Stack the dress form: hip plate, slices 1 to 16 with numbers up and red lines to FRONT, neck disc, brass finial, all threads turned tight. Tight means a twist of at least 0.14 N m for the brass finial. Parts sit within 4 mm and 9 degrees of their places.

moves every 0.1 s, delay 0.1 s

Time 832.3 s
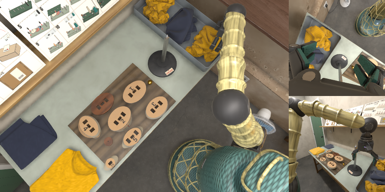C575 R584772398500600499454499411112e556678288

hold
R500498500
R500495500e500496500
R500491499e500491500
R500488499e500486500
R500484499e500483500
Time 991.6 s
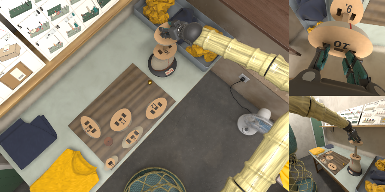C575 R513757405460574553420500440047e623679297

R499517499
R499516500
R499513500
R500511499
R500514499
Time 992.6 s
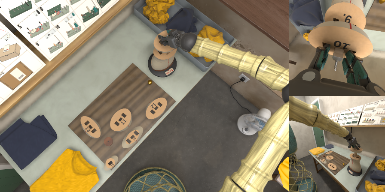C575 R513778405459574553420500440047e618685302

R499538499e493518509
R500528500e496515506
R500518500e497511504
R499511499e499507502
R499504499
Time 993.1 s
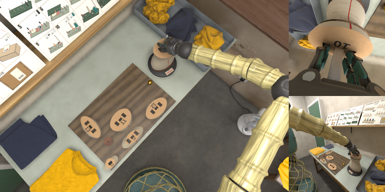C575 R513799405459574553420499439047e615694306

hold
hold
R499501500500500499510
R499501500500500499508
hold
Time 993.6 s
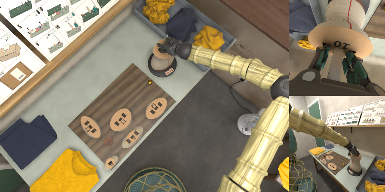C575 R513800405459574553420499439048e615694307

hold
R502497497
R505492494
R507485489
R509480485
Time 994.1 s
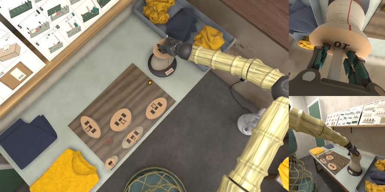C575 R514799404460575553420500440055e616694306

R511474479
R512470470e534496475
R502478461500499500500
R485496455500498500500
R470513455500497500500
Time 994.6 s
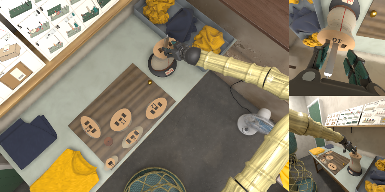C575 R519786390459574553421500439055e631692295

R463522458500496500500e492513509
R462525459500496500500e489515512
R463525458500496500500e486515514
R463525458500495500500e481515516
R462525459500495500500e479515517
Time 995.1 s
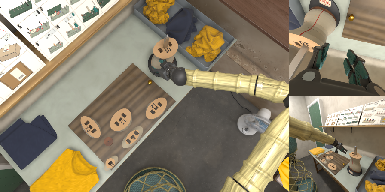C575 R501797366456574551425500434055e627698300

R461524459500495500500e476516518
R461524458500495500500e475519518
R462525458500496501500
R463525459500496501500
R462524459500495500500e468520518
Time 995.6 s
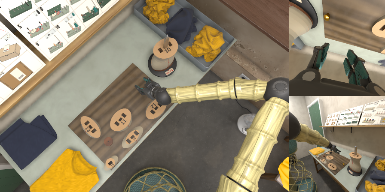C575 R481811343452575547430501428055e613708310

R462525458500495500500e465525517
R462525458500496500500
R463524458500496501500
R463525459500496501500e460527513
R464527460500496500500e459533510
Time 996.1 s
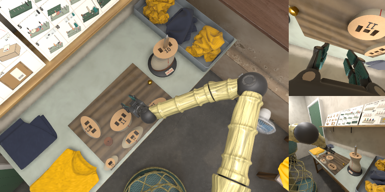C575 R461824320449574543436500423055e592720319

R469528466500497500500e462532507
R478532475e470529504
R487530485e482526501
R495524494500499500500e491519499
R499515498e498511499
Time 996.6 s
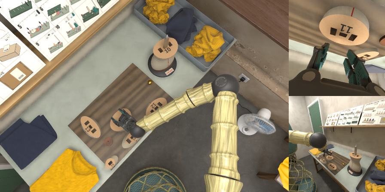C575 R447840304447575540440500420055e573736322

Re499505499
hold
hold
hold
R500508500
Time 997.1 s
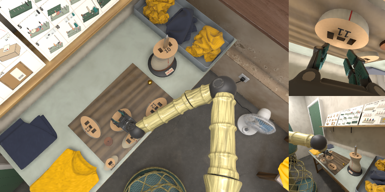C575 R446844304447575540440500420055e572739322

R500515500
R500517499
R500516500
R501514500
R501511499e501510498
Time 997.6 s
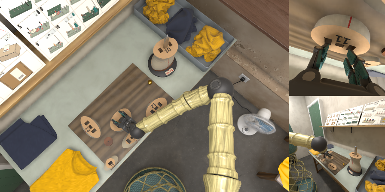C575 R446850304447575540440500420055e571743321

R500506500
R499502500
hold
hold
R500500500500500500460
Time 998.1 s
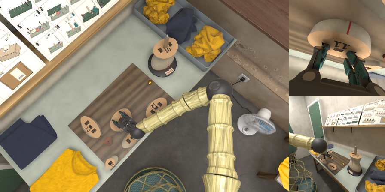C575 R446854304447575540440500420055e570746321

R500500500500500500460
R500500500500500500460
R500499500500500500460
R500498500500500500490
R500493500500500500490
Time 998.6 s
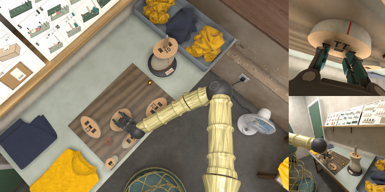C575 R446854304447575540440500420047e571746321

R500486499500500500490
R500476499
R500466500e507477503
R502455504e513468503
R505447509e516460502
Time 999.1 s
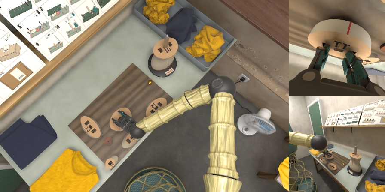C575 R447844304447574540440500420047e572739322

R511445518e524456499
R516448526e531454496
R521452533500501500500
R524455537500502500500e537459489
R525456538499503500500e536464486
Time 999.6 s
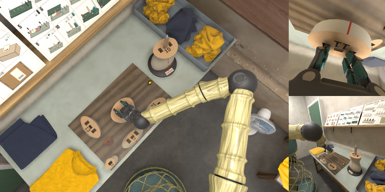C575 R452819313447574540440500420047e586716321

R524456538500503500500e532464485
R525457538500503500500e530467483
R525455539500504500500e530467482
R525457538500504499500e528470482
R525457537500504499500e525473482
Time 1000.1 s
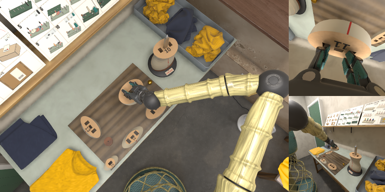C575 R467792336449574543435499424047e605697312

R524457537500505500500e521476483
R524457538500505500500e519478483
R525459539500505499500e518481484
R527463540500506499500e515486486
R529468543500506500500e514490488
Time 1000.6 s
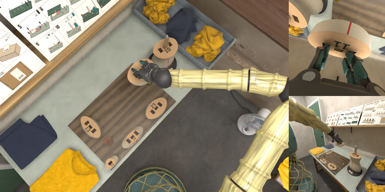C575 R481770358453575547429499429047e618684302

R531473546500506500500e514494489
R533479547501506500500e510498492
R534486547501505499500e509501494
R535492548500504499500
R534497546500503500500
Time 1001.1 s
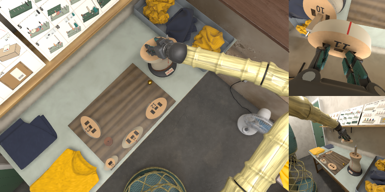C575 R496757381457574551423500436047e624682297

R529499540501502500500
R524500532
R515502521
R508504511
R503503504
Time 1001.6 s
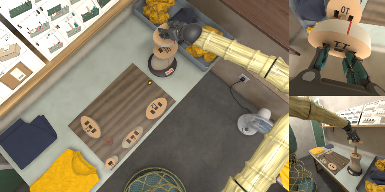C575 R512756404459574553421500439047e625684297

hold
hold
hold
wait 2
R498499498
hold
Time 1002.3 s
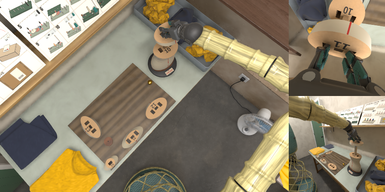C575 R513757405459574553421500439047e625684297

hold
hold
R500507500
R500514500
R499516499
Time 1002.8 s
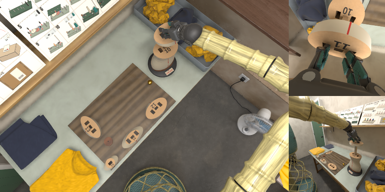C575 R513760405460574553421500439047e625684298

R499515499
R500513499
R499511499
R499510499
R500513499e499507503
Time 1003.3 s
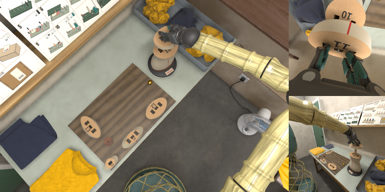C575 R513767405459574553421500439047e624687299

R499525500e497511505
R499532500e495511506
R499538499e494512507
R499541499e492514509
R499536499e494513507
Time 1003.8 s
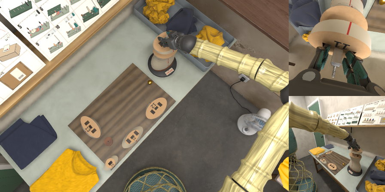C575 R513783405459574553421500439047e621692302

R499528499e494511506
R499518499e496508504
R499510499
R499504499
hold
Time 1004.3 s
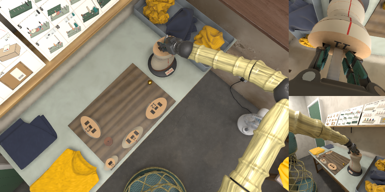C575 R513795404459574553421500439047e619697305

hold
R500501499499500500510
R500501499499500500508
R499501500
hold
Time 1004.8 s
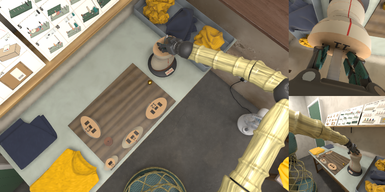C575 R513795404459574553421500439055e619697305

R501498498
R504494495
R506488491
R508481486
R511475480500501500500
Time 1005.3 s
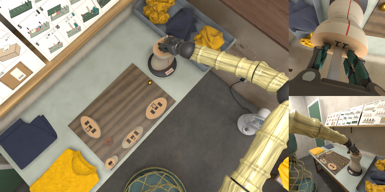C575 R515792402459574553421500439055e621696303

R515473470500506500500
R516476462500512500500e532507476
R508491463499519500500e521515486
R500507470499524500500e502512501
R495516476500528500500e486506513
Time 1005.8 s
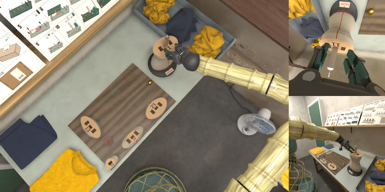C575 R522783385472575560409499458055e636698293

R493518478501530500500e476503520
R494519477501531500500e467501525
R493518476500530500500e461500527
R492519476500530500500e460503527
R492520477500530499500
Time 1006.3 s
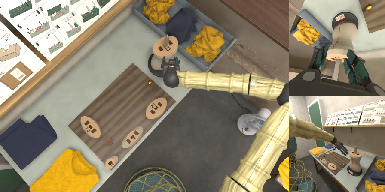C575 R520792373507575566401499512055e623700303

R492520477500530499500
R492519476500531500500
R492519475500531500500
R493519476499530500500e460517518
R493520476499530500500e464520515
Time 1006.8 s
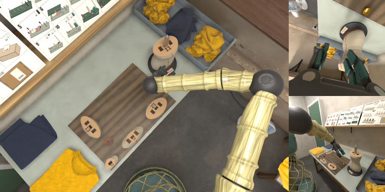C575 R516803360542575552423499563055e600703315

R493521476500531500500e466521513
R493520475500530499500e467516511
R492519475499530500500e463502510
R492519476500530500500e466494508
R492518476500530500500e468497507
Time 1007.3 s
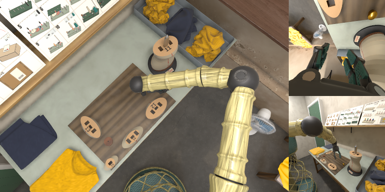C575 R514813348562575524464500593055e582711321

R492519475499530500500e479508504
R493519476500530501500
R494520476500530501500
R493518477499531501500
R492521475499530500500
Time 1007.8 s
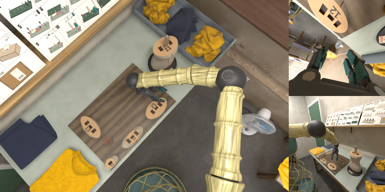C575 R510824334564575483525499597055e573715324

R492523476500529500500
R493529478500526501500e509527497
R495535482500520501500
R497532488500512501500
R499525493
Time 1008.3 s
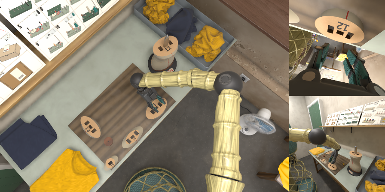C575 R506839322551574456566500575055e574728323

R499513498
R500504499500500500500
R500500500
hold
hold
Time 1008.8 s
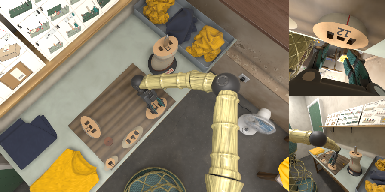C575 R506844321550574455567500574055e573732323

hold
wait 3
R500507500
R500515500
R499517500
R499516500
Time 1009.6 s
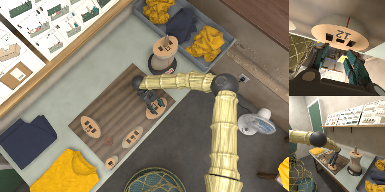C575 R506846321550574455567500574055e572734323

R500514499
R500511499
R499505500
hold
hold
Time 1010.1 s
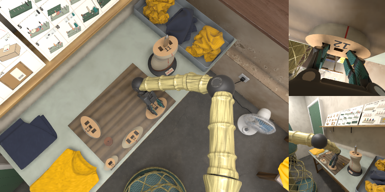C575 R506854322550574455567500574055e570738322

hold
R500500499500500500460
R500500500500500500460
R500500500500500500460
R500499500500500500490
R499496499500500500490
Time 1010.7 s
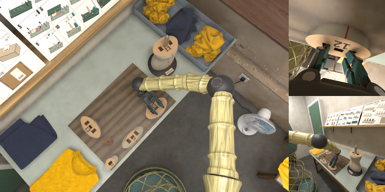C575 R506854322550574455567500574047e570738322

R499490499500500500490
R500480500
R500469500
R499459501500496500500e510479501
R500450503500490500500e509474501
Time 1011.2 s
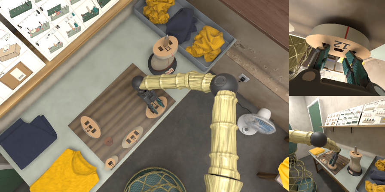C575 R506846322549575455567500574047e573732323

R501449505500483499500
R501454507499477499500
R501461509499474499500e489466502
R500465511500473499500e484461502
R501467513500473499500e488461500
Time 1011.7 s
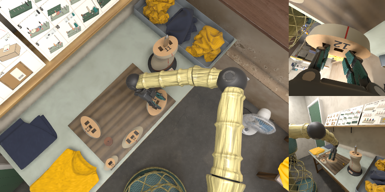C575 R507823324559575471543501590047e574716323

R501468514500473499500e488459498
R501468515500473499500e490457496
R500468517500473499500
R500469517500473500500
R501469517501474500500
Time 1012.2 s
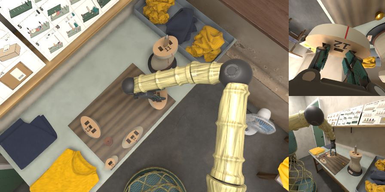C575 R507806332566575504493500600047e570694322

R502469517501474499500
R502469517500474499500
R501469517500473500500
R501470517500474500500e528480487
R501470517500474500500e531483486
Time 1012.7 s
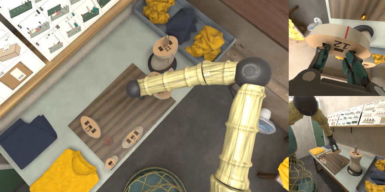C575 R508787343554575539441500581047e579679317

R501470518501474500500e534484484
R501471519501474500500e537488483
R502472520500474499500
R502473522500473500500
R502475524500473500500
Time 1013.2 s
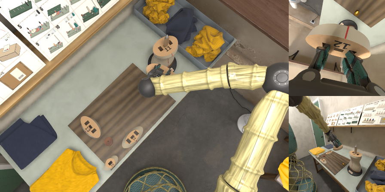C575 R509771354529575560409501542047e598672308

R503478526500474500500
R502480527501474500500
R503483529501473500500e540513480
R504486530500473500500
R504489532499474501500
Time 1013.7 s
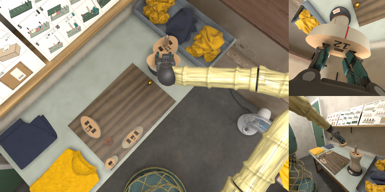C575 R509760368496574567400501493047e619673297

R503491533499474501500
R503494536500475500500
R504497541500478500500
R505499544500482501500e489491505
R505499543500489501500
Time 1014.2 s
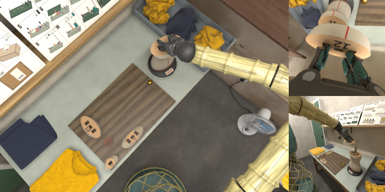C575 R511756387466575557415501448047e628676293

R504500537
R502504524500500500500
R500504514
R500503506
hold
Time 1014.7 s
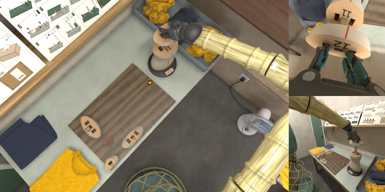C575 R513757404460575553420500439047e621675297

hold
hold
hold
R499506499
R500514500
R500517500
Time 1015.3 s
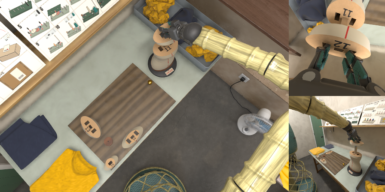C575 R513758405460575553420500440047e620675297

R499516500
R500513499
R501512498
R499515499
R499522500
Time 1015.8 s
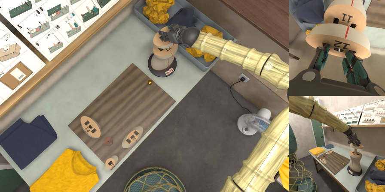C575 R513767405460575553420500440047e619678299

R499532500
R499539499
R499537499
R499529499
R499518499
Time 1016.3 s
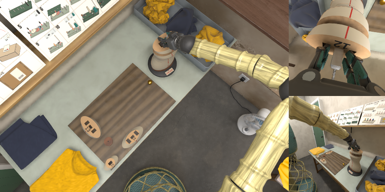C575 R513785405460575553420500440047e615683303

R499510499e499508503
R499504500
R500502500
hold
hold
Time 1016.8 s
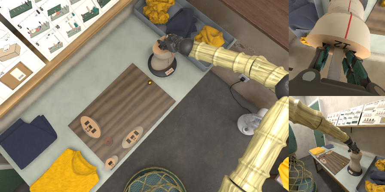C575 R513790405459575553420499440047e614686305

R499501500501500499510
R499501500501500499508
hold
R500500500
R501500499
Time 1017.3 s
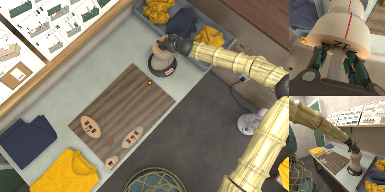C575 R513790405460574553420500440055e614686305

hold
R501497498
R503492494
R507485489
R509479485
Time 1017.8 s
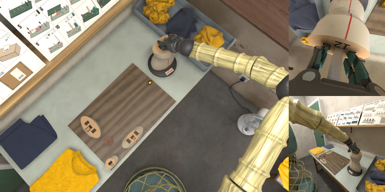C575 R514789404460574553420500440055e616686304

R511474478
R511469469e533496475
R499477463500503500500e525500481
R478495460500507500500e505503497
R460512461499510500500e486506513
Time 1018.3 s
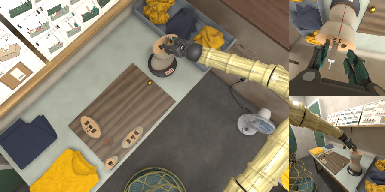C575 R519776390461574554419500441055e630683294

R454520464499513500500e472508523
R454522465500515500500e464507527
R455521464501516500500e455506530
R455521464501517501500e447505531
R454522465500517501500e440506531
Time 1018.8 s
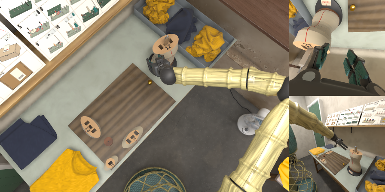C575 R499785372474575561408500460055e614687305

R454523465500516500500e434508529
R453522464500516500500e430509526
R454522463500517500500e427513523
R455522464500517500500e426516519
R455523465500516500500e427520514
